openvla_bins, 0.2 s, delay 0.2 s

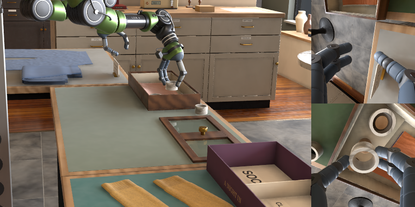R 62 -83 1983, -2 96 26, -75 -19 63, 39, tips 0 -28 145, 12 27 146, -12 29 147. L -158 -245 2340, 53 78 34, -82 57 -2, 35, tips 0 27 146, 12 -26 146, -12 -26 146. Base. Camera 545, 2 -96 -27

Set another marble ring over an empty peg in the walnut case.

127 128 128 129 128 129 48 128 128 128 128 128 128 128 128 128 128 128 128 128 128 128 71 128 128 128 128 128 128 128 128 128 128 128 128
